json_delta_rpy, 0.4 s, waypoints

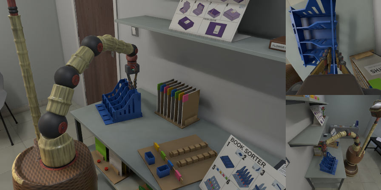R 628 432 175, 1 0 -100, 100 -6 1, 14. Base. Camera -27 -1064 917, 40 81 -44, 90 -44 -1

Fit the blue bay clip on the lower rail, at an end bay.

{"arm": {"position": {"x": -18.5, "y": -12.7, "z": 70.0}, "rotation": {"roll": -0.1, "pitch": 0.6, "yaw": 0.0}, "grip": 0.20}, "base": {"forward": 0.0, "left": -0.2, "turn_left": 0.0}}
